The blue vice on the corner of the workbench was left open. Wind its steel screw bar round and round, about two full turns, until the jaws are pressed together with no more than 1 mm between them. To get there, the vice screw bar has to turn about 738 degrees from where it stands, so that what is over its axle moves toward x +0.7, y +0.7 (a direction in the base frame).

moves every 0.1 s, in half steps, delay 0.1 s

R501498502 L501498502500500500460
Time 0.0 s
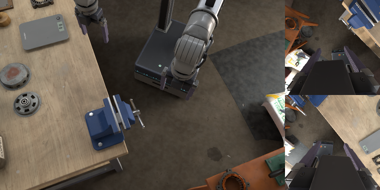C566 R460681390500600500409500542080e472618413 L532681333500600500409500542080e542618356

R504498503 L497498504499498503460
R507498505 L494498505502494508460
R513498509 L486496509503490516460
R519498513 L479494512504484522460
R526498517 L474490515504480527460
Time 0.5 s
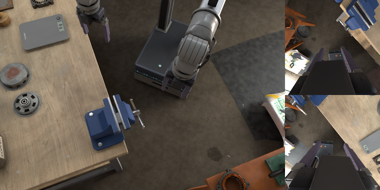C566 R462681391500600500409500542080e473618414 L530681334492600501407493537053e544618356

R527498518 L472486516505478529460
R527498518 L472484516505478529460
R526498517 L469480515504480531500
R527498516 L469476515504480531500
R526498517 L471472514504478531500
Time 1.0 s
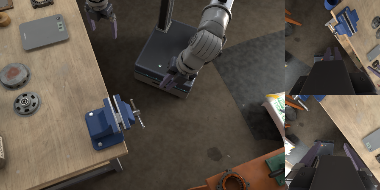C566 R470681396500600500409500542080e480618419 L521677338464593501408464517004e553618361

R527498518 L471470514506478531500
R527498518 L471466514506478531500
R528498517 L471464514506478531500
R527498516 L471460514504478531500
R527498518 L471456514504478531500
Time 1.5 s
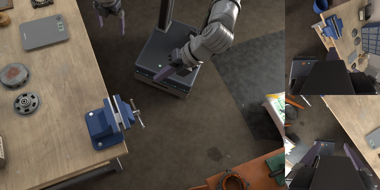C566 R476681400500600500409500542080e486618423 L514669341441580496420441497000e559618367

R525498519 L473456513504478531500
R526498517 L474454510506480531500
R525498515 L474454510505480529500
R521498512 L477460509503484525500
R514498511 L485468510502488519500
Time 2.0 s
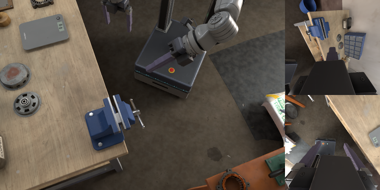C566 R482681404500600500409500542080e491618427 L507659343425565487437424482000e563618374

R508498507 L491480504501492511500
hold
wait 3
R501498502
L502496504
hold
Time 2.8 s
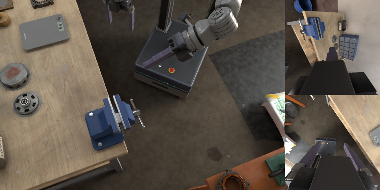C566 R484681405500600500409500542080e492618428 L506656344422560484443420479000e563618378

hold
hold
L500498500
R501502502 L498502501
R501510502e500512500 L499510503e499512498
R501518502e500520500 L501518502e500520500
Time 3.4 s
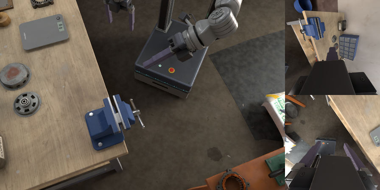C566 R484682405500600500409500542080e493619428 L506657344422560484443420479000e563619378

R500526500e500528500 L501526502e502528499
R500534500e500536500 L500532500e501536497
R500542500e500542500 L500540500e499542498
R501548502e501546502 L500548500e499546498
R501554502e501546502 L501554502e496546497
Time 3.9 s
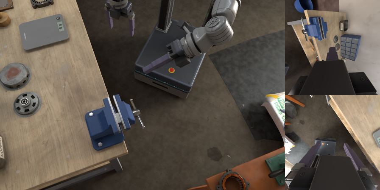C566 R484690405500600500409500542080e492626428 L506665344422560484443420479000e563626378

R501560502e500546500 L501558502e495546498
R498558501e500546500 L501554502e497546499
R498556501e500546500 L501550502500500504500e499546498
R501558502e500546500 L499550503e499546498
R501558502e501546502 L500550500e499546498
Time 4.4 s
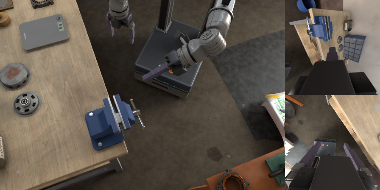C566 R484704405500600500409500542080e492641428 L506680344423561484442421479000e563641378

R501558502e500546500 L500550500e499546498
R500556500e500546500 L501550502e500546500
R500556500e500546500 L501550502e500546500
R501556502e500546500 L501550502e498546501
R501556502e501546502 L500550500e499546498
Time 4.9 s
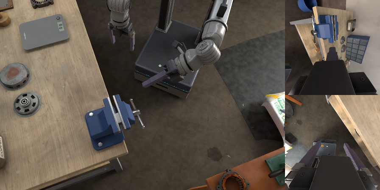C566 R484717405500600500409500542080e492654428 L506692344422561484442421479000e563654378

R501558502e500546500 L500552500e497546499
R500558500e500546500 L501552502e497546499
R500558500e500546500 L501552502e498546501
R500560500e500546500 L501552502e498546501
R501560502e500546500 L500552500e497546499
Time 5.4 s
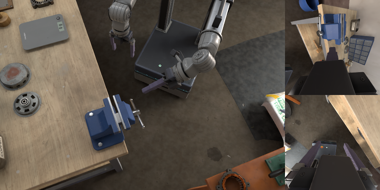C566 R484729405500600500409500542080e492666428 L506705344423561484442421479000e563666378

R501558502e500546500 L498550501e498546501
R501558502e500546500 L499550503e500546500
R500556500e500546500 L501548502e500546500
R500558500e500546500 L501550502e500546500
R500558500e500546500 L500552500e499546498
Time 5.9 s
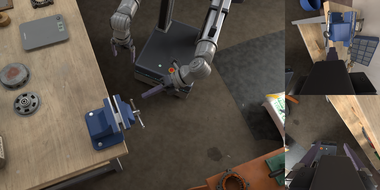C566 R484740405500600500409500542080e493676428 L506716344422561484442421479000e563676378

R501558502e500546500 L500552500e499546498
R501558502e500546500 L500552500e499546498
R501558502e500546500 L501550502e500546500
R500558500e500546500 L501550502e500546500
R498558501e500546500 L501550502e500546500
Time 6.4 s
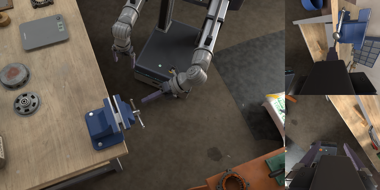C566 R484754405500600500409500542080e493691428 L506730344423561484442421479000e563691378

R498556501e500546500 L500548500e500546500
R501548502e500546500 L500542500e503546501
R501538502e500540500 L500532500e504540500
R500526500e500528500 L501522502e503528501
R500512500e500514500 L501512502e500514500
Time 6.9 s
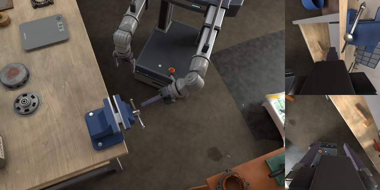C566 R484764405500600500409500542080e493701428 L506739344421560484443420479000e563701378

R500504500
hold
hold
L490504494500500496500
L479510488503502492500
L464506489503504496500
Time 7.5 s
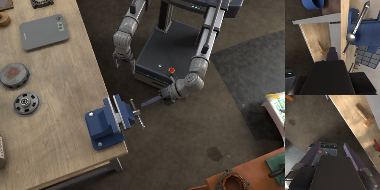C566 R484766405500600500409500542080e492703428 L505741343422561484442421479000e561703376

L458494496504504503500
L462478509502508513500
L471464518501510520500
L480448523498510528500
L487436519493508532500
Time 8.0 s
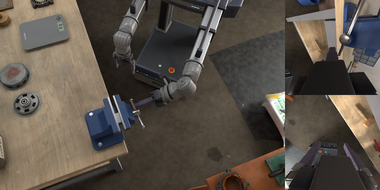C566 R484766405500600500409500542080e492703428 L496739344418557490446418480000e557703374

L492424506489504536500
L496420491486496536500
L501422471483486535500
L504432454483478528500
L510450433484470519500
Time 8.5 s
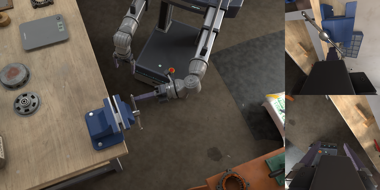C566 R484766405500600500409500542080e492703428 L495722343406530485471405489000e562703376

L516472422486464509500
L518498418492462497500
L518520418496464487500
L516544428499468476500
L514562442504476467500
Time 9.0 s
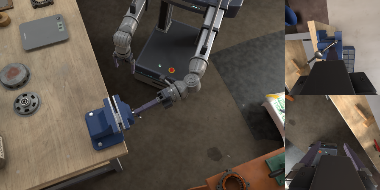C566 R484765405500600500409500542080e492703428 L498717326413523456478403492000e561703376

L511574464509486463500
L509578482512494461500
L505578506515504462500
R500500500 L502574528518512465500
L496562551525518473500
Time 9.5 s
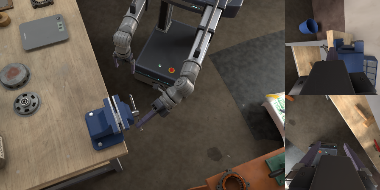C566 R484766405500600500409500542080e492703428 L500736319430553453449416481000e553703372

L493546568527524483500
L485522580525528497500
L483498584521530507500
L480472583516530519500
R501496502 L481452571509526529500
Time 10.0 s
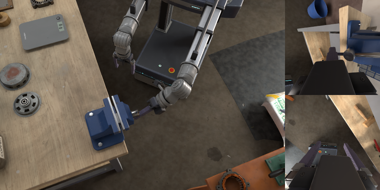C566 R484766405500600500409500542080e492703428 L497744334427565478439424477000e552703371

L481436553503520534500
L485424534496512538500
L489418514488504539500
L495416494485496538500
L500420471482488535500
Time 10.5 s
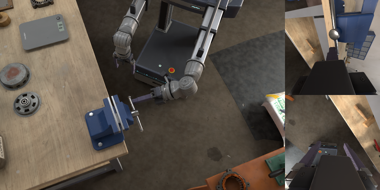C566 R484766405500600500409500542080e492703428 L493730345410542491459410485000e559703375

L503428452482478531500
L510448433485468520500
L513470421487464511500
L517496416492462497500
L517520416496462487500
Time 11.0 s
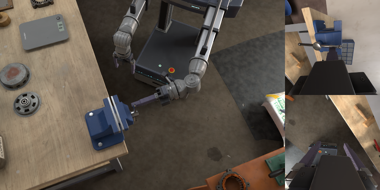C566 R484766405500600500409500542080e492703428 L495716333407520468481402493000e562703376

L517544425499468476500
R500500500 L514560438502476468500
L512570461507484463500
L509576482510492462500
L503578505515504462500
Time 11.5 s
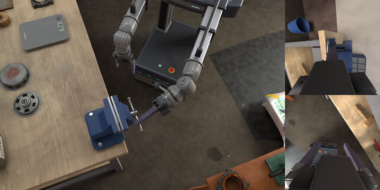C566 R484765405500600500409500542080e492703428 L498728318425541448461409485000e554703373

L502576523521512465500
L497562548523518474500
R500498500 L490544567525524483500
L485520580525528497500
L483498584523530507500
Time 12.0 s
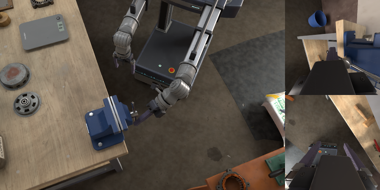C566 R484766405500600500409500542080e493703428 L497743326432564465440423478000e550703370

L480474583516528519500
L479454572510526526500
L483448553505520529500
L488454530501512524500
L494470514
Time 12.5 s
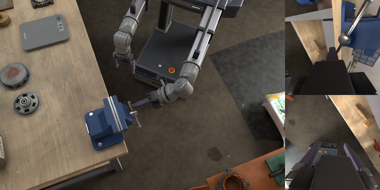C566 R484766405500600500409500542080e492703428 L493738343417556491447418481000e554703372

L496486506498502505500
hold
hold
hold
L499492503499500503500
L497488504498500505500
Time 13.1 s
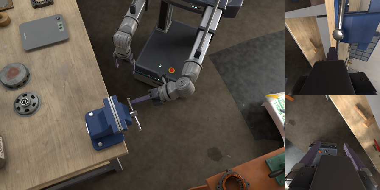C566 R484766405500600500409500542080e492703428 L492735345414550492452414483000e556703373

L497484504499500507500
L497484504499502507500
L497484504499502507500
L497484504498500505500
L499482503497500508500
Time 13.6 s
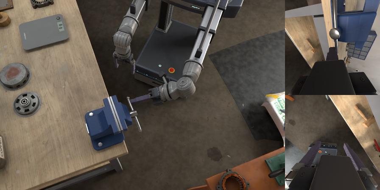C566 R484766405500600500409500542080e492703428 L492732345411546493456412484000e557703373

L500478504497500508500
L502498504500500500500
L504500505501500497500
L502498504
hold
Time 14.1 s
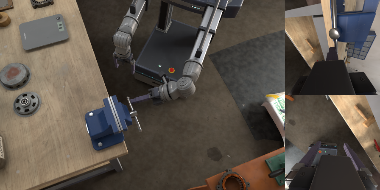C566 R484766405500600500409500542080e493703428 L492732345412546492455412484000e556703373

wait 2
R501498502 L507502505499500498500
L519510507501498493540
L537512513501498493540
L554510516502498495540
L568506521500500496540
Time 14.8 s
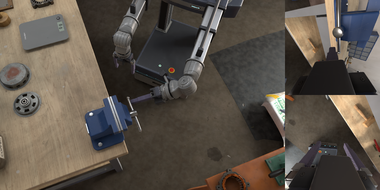C566 R484766405500600500409500542080e493703428 L496734347413549492452414483001e561703376

L574504524501500497540
L573502527499500498540
L568500525500500500540
L554500521500500500540
L538500515500500500538
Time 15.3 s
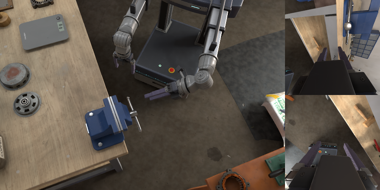C566 R484766405500600500409500542080e493703428 L513735352414551492451415482042e574703382

L521500507
hold
hold
L498498501
hold
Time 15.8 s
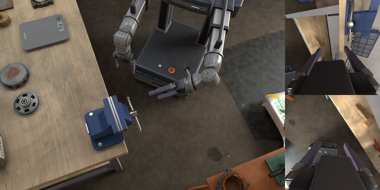C566 R484766405500600500409500542080e493703428 L518735354414551492451415482080e578703384

hold
hold
hold
hold
hold
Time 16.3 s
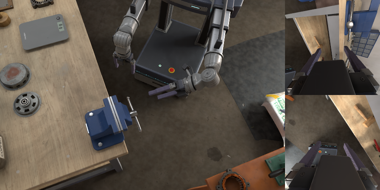C566 R484766405500600500409500542080e493703428 L518735354414551492451415482080e578703384

hold
hold
hold
hold
hold
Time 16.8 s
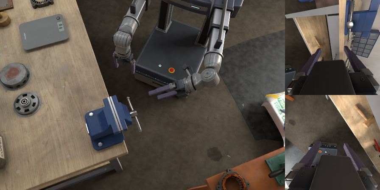C566 R484766405500600500409500542080e493703428 L518735354414551492451415482080e578703384

done
